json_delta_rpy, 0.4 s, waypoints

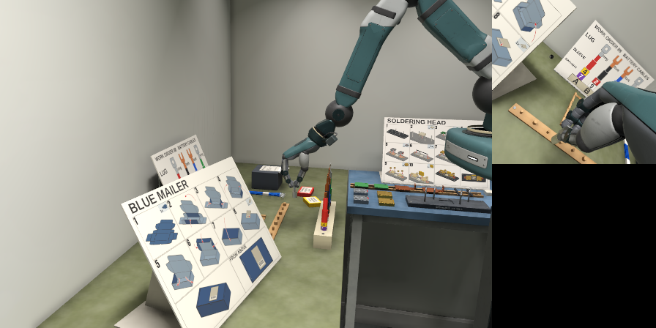R 550 -102 987, 1 2 -100, 96 -26 1, 0, tips 15 40 124, 23 54 125, 7 53 125. Base. Camera 657 1064 1339, 3 -97 -25, -100 -3 0

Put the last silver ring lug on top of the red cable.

{"arm": {"position": {"x": -71.6, "y": 35.5, "z": 44.2}, "rotation": {"roll": -0.1, "pitch": 0.4, "yaw": 2.4}, "thumb": {"thumb_x": 0.1, "thumb_y": 8.6, "thumb_z": -3.1}, "index": {"index_x": -0.3, "index_y": -3.9, "index_z": -1.2}, "middle": {"middle_x": -0.7, "middle_y": -6.0, "middle_z": -2.8}}}
